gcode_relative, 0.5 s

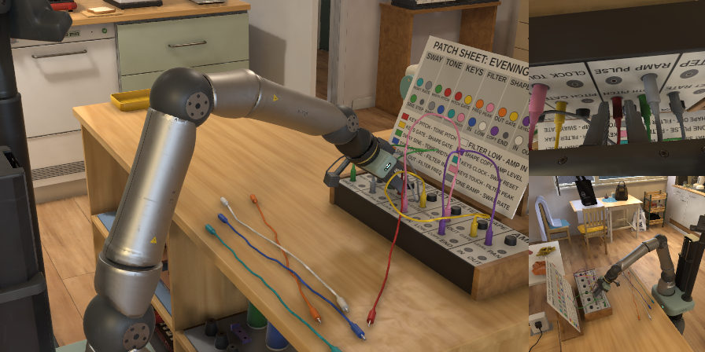R 674 75 82, 70 -1 -72, 1 100 0, 18. Base. Camera -234 -982 677, 45 80 -39, 87 -49 0

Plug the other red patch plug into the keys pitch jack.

G91 G1 X-61.0 Y-6.8 Z56.7 A-0.4 B1.3 C0.5 S17.6
